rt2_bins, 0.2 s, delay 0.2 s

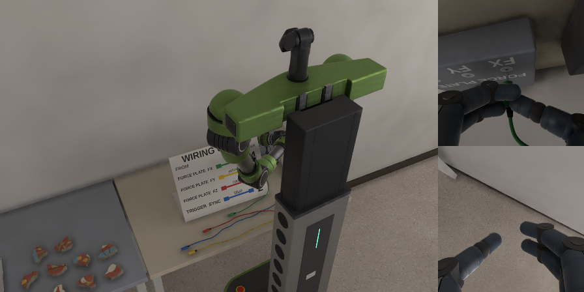R 511 -653 4, 22 -22 -95, 44 -85 30, 21, tips 0 -20 146, 12 19 147, -12 19 147. L 530 -207 75, 75 -17 -64, 35 92 16, 0, tips 0 7 128, 12 1 128, -12 -12 132. Base. Camera -890 757 1487, 68 -35 -65, -48 -88 -3

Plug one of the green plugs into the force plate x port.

0 128 128 128 128 128 128 209 128 128 128 128 128 128 128 128 128 128 128 128 128 128 128 255 128 126 127 128 130 127 128 130 127 128 128 128
